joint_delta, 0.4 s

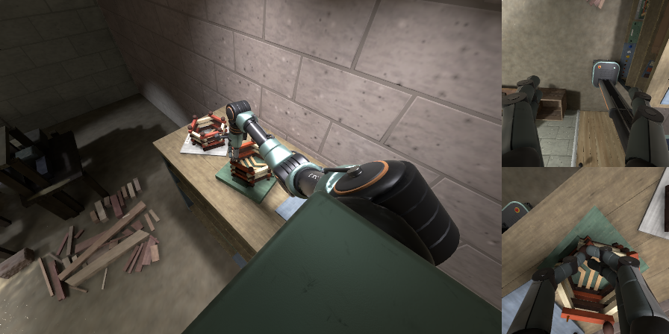R joints 33 26 64 29 -96 21, 582 -420 1042, 8 11 -99, 85 -52 1, 1, tips 0 -8 146, 12 9 146, -12 10 146. L joints 5 146 116 -35 73 -75, 379 354 1440, 0 0 -100, 0 -100 0, 126, tips 0 75 145, 12 -74 147, -12 -74 147. Torso joints 925. Base. Head -45 50. Camera 105 -52 1682, 45 -45 -77, -71 -71 0

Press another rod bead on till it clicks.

R488516542520466518517t500488500i500511500m500510500 L506497503498503503500 B500500500 E501500
